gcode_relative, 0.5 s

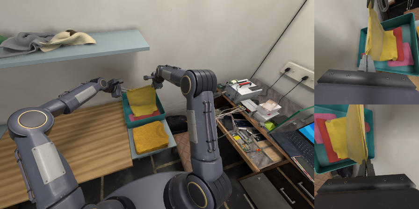R 720 -184 1038, 56 15 -82, 83 1 56, 3. L 715 21 1040, 48 -53 -70, -83 -1 -56, 2. Base. Camera 51 -22 1570, 65 -19 -73, -28 -96 0

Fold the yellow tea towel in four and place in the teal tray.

T1 G91 G1 X27.7 Y0.6 Z-35.6 A-0.2 B-0.4 C0.0 S6.0
T2 G91 G1 X27.4 Y1.7 Z-35.4 A0.7 B-0.7 C0.5 S2.1
